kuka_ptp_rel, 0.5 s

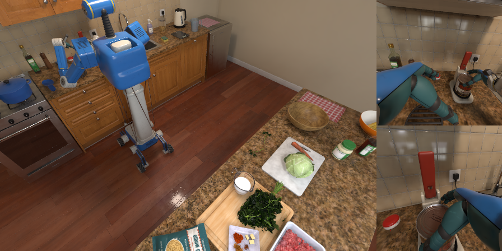R joints 52 16 -40 72 6 -56 102, 765 35 154, 42 57 -70, 84 -53 7, 96, tips 15 -19 119, 21 113 120, 4 113 121. L joints 21 35 7 125 47 -85 64, 568 211 278, 24 -67 -71, -94 -34 0, 96, tips 15 12 123, 21 -106 124, 4 -106 125. Torso joints 731. Base. Camera -1459 520 1099, 51 -44 -74, -65 -76 0

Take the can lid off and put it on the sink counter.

R: PTP_REL {A1 -0.01, A2 0.01, A3 -0.01, A4 0.05, A5 -0.01, A6 -0.04, A7 0.02}
R: GRIP(89.8)
R: SET_thumb({thumb_x -0.1, thumb_y 13.3, thumb_z 5.6})
R: SET_index({index_x 0.0, index_y -13.0, index_z 5.0})
R: SET_middle({middle_x 0.1, middle_y -14.4, middle_z 4.1})
